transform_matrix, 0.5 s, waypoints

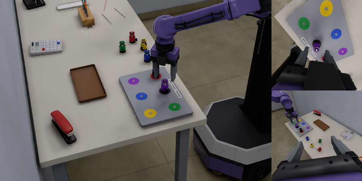R 510 -160 310, 58 59 -55, 79 -59 19, 94. L 581 267 89, 0 -1 -100, 77 -64 0, 56. Camera 982 1301 946, -20 -74 -64, -95 30 -5
right matrix: 0.210 0.785 0.583 0.510 0.548 -0.588 0.595 -0.160 0.809 0.195 -0.554 0.310; gripper: 0.094
left matrix: 0.643 0.766 -0.001 0.581 0.766 -0.643 -0.006 0.267 -0.005 0.003 -1.000 0.089; gripper: 0.056

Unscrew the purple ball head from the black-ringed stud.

right matrix: 0.210 0.785 0.583 0.510 0.548 -0.588 0.594 -0.160 0.809 0.195 -0.554 0.310
left matrix: 0.644 0.765 -0.001 0.581 0.765 -0.644 -0.005 0.268 -0.004 0.003 -1.000 0.056; gripper: 0.044
